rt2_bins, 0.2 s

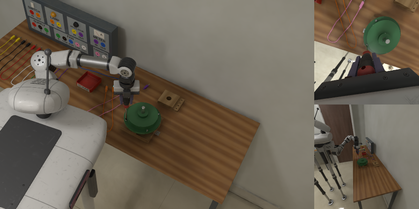R 559 -146 217, 0 0 -100, 40 -92 0, 32. Base. Camera -461 -525 1569, 61 14 -78, 32 -94 8

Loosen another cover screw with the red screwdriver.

0 128 128 130 128 127 128 255 128 128 128
